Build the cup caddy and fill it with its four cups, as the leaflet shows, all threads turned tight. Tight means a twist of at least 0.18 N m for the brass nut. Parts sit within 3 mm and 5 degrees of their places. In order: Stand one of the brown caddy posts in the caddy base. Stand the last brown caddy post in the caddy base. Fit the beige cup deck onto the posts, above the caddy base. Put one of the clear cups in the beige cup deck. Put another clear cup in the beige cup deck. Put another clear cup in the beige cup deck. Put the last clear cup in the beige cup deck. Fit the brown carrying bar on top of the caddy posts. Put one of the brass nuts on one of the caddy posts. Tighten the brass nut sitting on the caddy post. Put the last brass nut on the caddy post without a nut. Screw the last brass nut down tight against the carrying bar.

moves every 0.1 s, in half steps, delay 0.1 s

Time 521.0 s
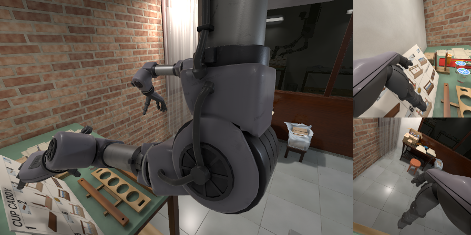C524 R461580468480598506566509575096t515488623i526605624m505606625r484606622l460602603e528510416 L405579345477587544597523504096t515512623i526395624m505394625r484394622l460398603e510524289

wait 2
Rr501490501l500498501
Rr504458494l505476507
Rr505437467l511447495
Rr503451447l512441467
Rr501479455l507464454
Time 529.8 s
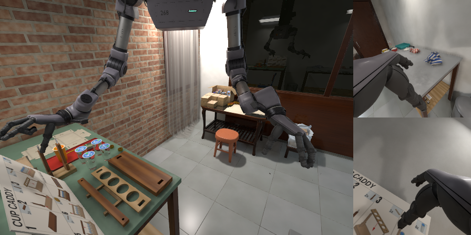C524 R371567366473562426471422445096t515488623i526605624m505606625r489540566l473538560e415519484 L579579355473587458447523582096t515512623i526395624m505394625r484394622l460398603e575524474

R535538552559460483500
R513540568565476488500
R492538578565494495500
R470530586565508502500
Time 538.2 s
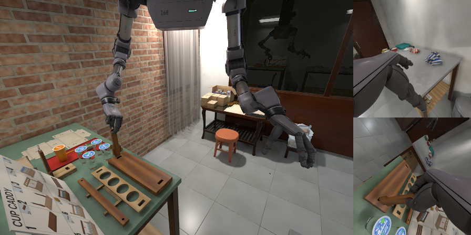C524 R414594435478593470580500440007t515534624i521555626m505555625r488543556l472540551e413500527 L579579355473587458447523582096t515512623i526395624m505394625r484394622l460398603e575524474

hold
hold
R500502500
R502504497501500498500
R503508495502500497500
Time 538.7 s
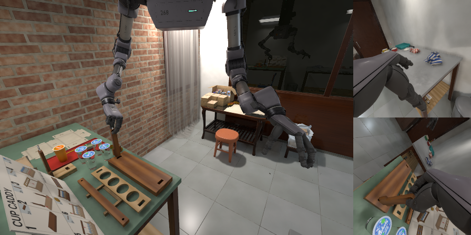C524 R414594435478593470580500440007t515534624i521555626m505555625r488543556l472540551e414500527 L579579355473587458447523582096t515512623i526395624m505394625r484394622l460398603e575524474

R504508493502500497500
R502508497
R501506498
R500506500
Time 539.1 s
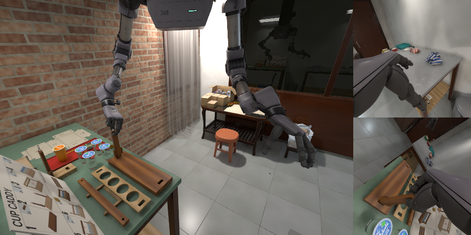C524 R414596434479593471580499440007t515534624i521555626m505555625r488543556l472540551e414502525 L579579355474587458447523582096t515512623i526395624m505394625r484394622l460398603e575524474

R500508500
R500512500
R500512500
R500512500
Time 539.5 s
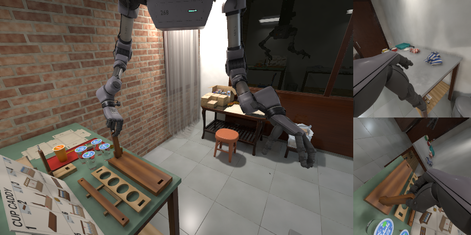C524 R414598434479593471580499440007t515534624i521555626m505555625r488543556l472540551e415503524 L579579355473587458447523582096t515512623i526395624m505394625r484394622l460398603e575524474

R500512500
R500512500
R500512500
R500508500
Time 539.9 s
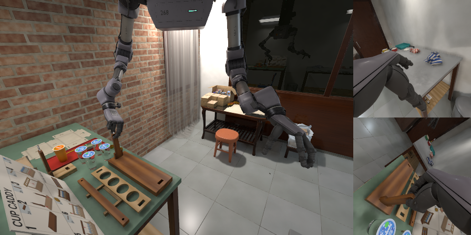C524 R414600434479593471580499440007t515534624i521555626m505555625r488543556l472540551e416504523 L579579355473587458447523582096t515512623i526395624m505394625r484394622l460398603e575524474

R500500500t503522492i499485494
Rt504524491m500491495
R500500500i499484493
hold
hold
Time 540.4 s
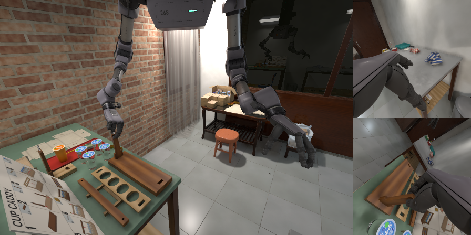C524 R414600434479593471580499440006t515533624i521555626m505555625r488543556l472540551e416505523 L579579355473587458447523582096t515512623i526395624m505394625r484394622l460398603e575524474

hold
R499500502t503522492i499486494m500492496
R499498502t501510497i499494497m500496498
Rt500499500i500501500m500501500
R500494500
R499482497
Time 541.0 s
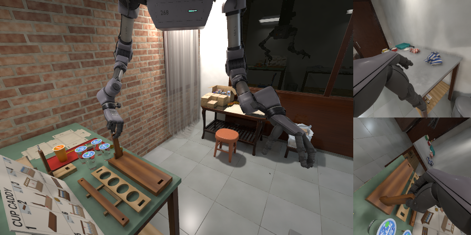C524 R414600434479593471580499440009t515532624i521556626m505556625r488543556l472540551e416504523 L579579355473587458447523582096t515512623i526395624m505394625r484394622l460398603e575524474

R494470494500504500500t500500499i500501500m500501500
R479468481500516500500t500499500i500502500m500502500
R464472467500528500500t500495500i501506500m500507500r500499502l500499501
R454480458500534500500t500492500i501511499m500510500r500499505l500499504
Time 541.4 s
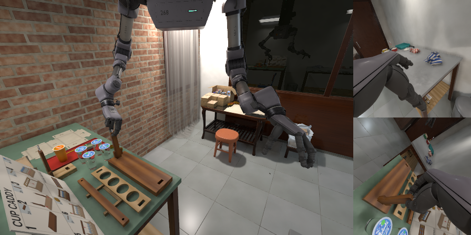C524 R412595433478594472577499436012t515531624i521557626m505557625r488543556l472540551e414502524 L579579355473587458447523582096t515512623i526395624m505394625r484394622l460398603e575524474

R451486454499536502500t500490500i501512500m500512500r500499505l500499505
R449490454501538503500t500494500i501509500r500499505l500499505
R450490453501540503500t500498500r500499505l500499504
R447490453499540502500t500501500r500499504l500499504
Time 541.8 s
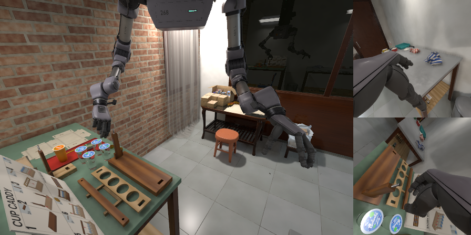C524 R401592423471594480556500417035t515521624i523571625m505571625r488541562l473539556e414506519 L579579355473587458447523582096t515512623i526395624m505394625r484394622l460398603e575524474

R447492456499538502500r500499503
R445492460499538502500
R446490462501538503500
R442490465501540503500
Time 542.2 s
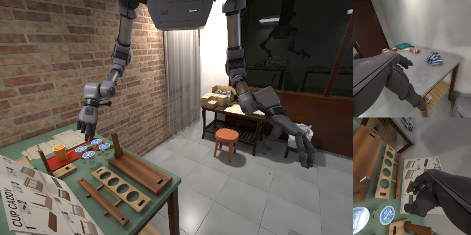C524 R391590416467594487535500406034t515522624i523572625m505571625r489540566l473538559e415509514 L579579355473587458447523582096t515512623i526395624m505394625r484394622l460398603e575524474

R439490465501540503500
R439492470501538503500
R438490471501538503500
R438490474499538502500
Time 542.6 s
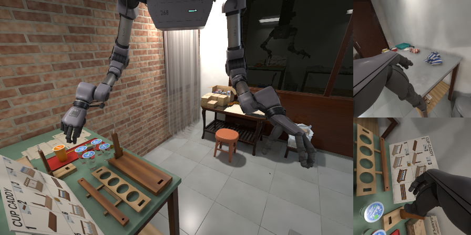C524 R378588409464593497508500400034t515522624i523572625m505571625r489540566l473538560e413512507 L579579355473587458447523582096t515512623i526395624m505394625r484394622l460398603e575524474

R436490477499538502500
R435490479501538503500
R434490481502538501500
R433490482502540501500
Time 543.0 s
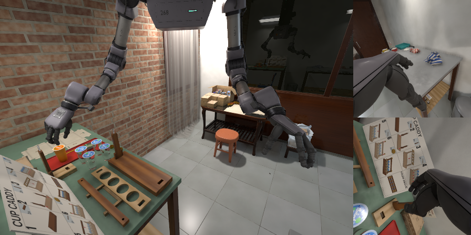C524 R364585404464593509477500403034t515522624i523572625m505571625r489540566l473538560e409514496 L579579355473587458447523582096t515512623i526395624m505394625r484394622l460398603e575524474

R433490485501538503500
R436490485499536502500
R439492484499534502500
R447498487502530501500
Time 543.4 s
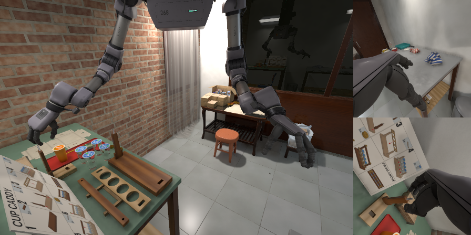C524 R352584402467593517455500411034t515522624i523572625m505571625r489540566l473538560e406514488 L579579355473587458447523582096t515512623i526395624m505394625r484394622l460398603e575524474

R461508491502522501500
R477514495502514501500
R491518499
hold
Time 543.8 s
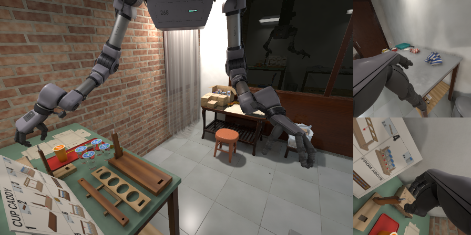C524 R343585400470593523441501420034t515522624i523572625m505571625r489540566l473538560e405515479 L579579355473587458447523582096t515512623i526395624m505394625r484394622l460398603e575524474

hold
hold
hold
R500510500t500501500i500498500m500499500
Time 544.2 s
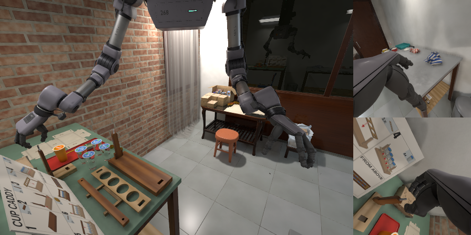C524 R343586400470593523440501420034t515522624i523572625m505571625r489540566l473538560e406515478 L579579355473587458447523582096t515512623i526395624m505394625r484394622l460398603e575524474

R500522500498498499500t500504500i500495500m500495500
R501540498497498501500i500495500
R502552501t500504500i499495500m500495500
R502554501500498500500t500503500i499495500m500495500
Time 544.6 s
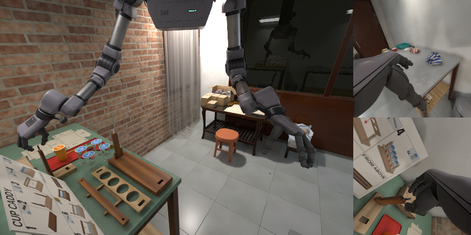C524 R343594400470593522441500419025t515526624i522566625m505566625r489540566l473538560e409517474 L579579355474587458447523582096t515512623i526395624m505394625r484394622l460398603e575524474

R500544500t500503500i499495500m500495500
R500530500t500503500i499494500m500495500
R500518500t500504500i499494500m500495500
R500508500t500504500i499494500m500495500
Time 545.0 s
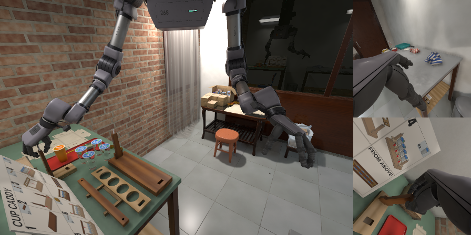C524 R343600400470593522442500419016t515529624i522560626m505561625r489540566l473538560e411518470 L579579355474587458447523582096t515512623i526395624m505394625r484394622l460398603e575524474

Rt500504500i499494500m500495500
Rt500504500i499494499m500495500
Rt500499500i500499499m500497500
Rt501511497i500494498m500496498r500500499l500500499
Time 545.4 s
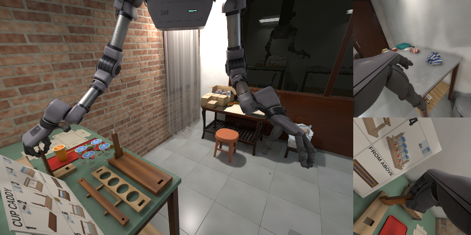C524 R343601400470593522442500419009t515531625i521555626m505555626r489540566l473538560e411518469 L579579355473587458447523582096t515512623i526395624m505394625r484394622l460398603e575524474

Rt502522492i499489496m500492495r500500497l500500497
Rt503530488i499485494m500489493
Rr500500497l500500498
R500498500i499484493m500488493r500500497l500500498
